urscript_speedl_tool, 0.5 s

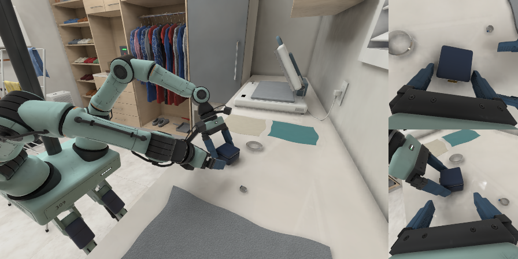R 44 355 483, 60 58 56, 68 0 -73, 94. L 101 377 566, 37 84 -40, -73 0 -68, 90. Camera 407, -1 45 89, 100 3 0

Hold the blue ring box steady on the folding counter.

speedl(in_tool([0.000, 0.000, 0.000, 0.00, 0.00, 0.00]), a=5) # right
rq_move(0) # right
speedl(in_tool([-0.072, -0.001, -0.098, 0.00, 0.22, 0.00]), a=5) # left
rq_move(12) # left
